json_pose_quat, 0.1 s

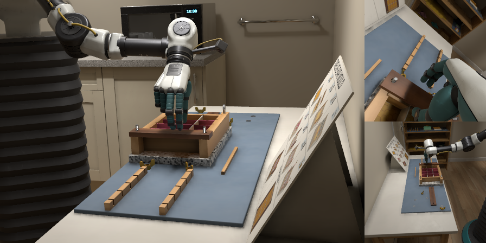R 345 -690 114, -1 -1 -100, -50 -87 1, 49, tips 15 15 124, 24 79 125, 6 79 125, -10 40 66, -22 39 60. Base. Camera 83 -1760 387, 23 94 -24, 97 -25 -4
{"arm": {"position": [0.345, -0.690, 0.114], "rotation": [0.005, 0.966, -0.259, -0.004], "gripper": 0.049, "thumb": [0.015, 0.015, 0.124], "index": [0.024, 0.079, 0.125], "middle": [0.006, 0.079, 0.125], "ring": [-0.010, 0.040, 0.066], "little": [-0.022, 0.039, 0.060]}, "base": [0.000, 0.000, 0.000]}

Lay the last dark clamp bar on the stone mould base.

{"arm": {"position": [0.356, -0.667, 0.153], "rotation": [0.001, 0.978, -0.210, -0.005], "gripper": 0.056, "thumb": [0.015, 0.012, 0.124], "index": [0.024, 0.083, 0.125], "middle": [0.006, 0.082, 0.125], "little": [-0.021, 0.039, 0.060]}}
